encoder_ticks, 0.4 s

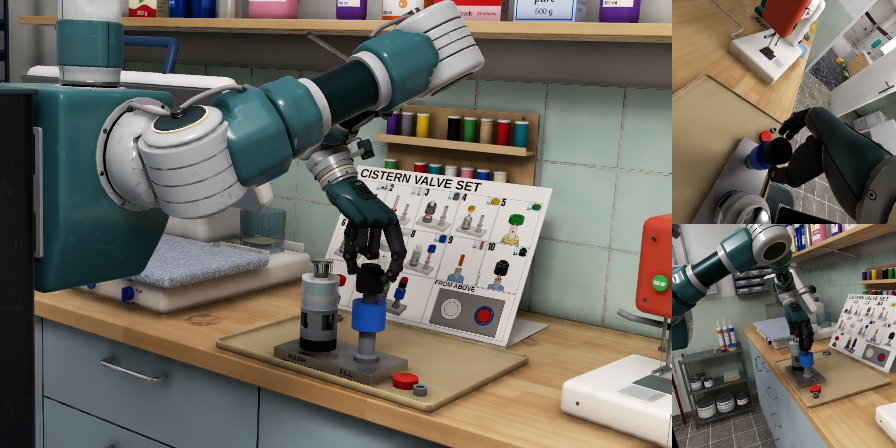R joints 116 21 -122 103 -81 100 -16, 487 -105 165, 1 1 -100, -3 -100 -1, 52, tips 15 13 125, 24 80 125, 6 80 125, -10 41 65, -21 40 57. Torso joints 758. Base. Camera -618 -881 469, 78 60 -17, 61 -79 4
3367,2287,665,3223,1131,3186,1869,52,15,13,125,24,80,125,6,80,125,-10,41,65,-21,40,57,758,0,0,2048

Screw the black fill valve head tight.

3408,2417,652,3449,809,3014,1460,52,15,12,125,24,80,125,6,80,125,-10,41,65,-22,39,59,758,0,0,2048
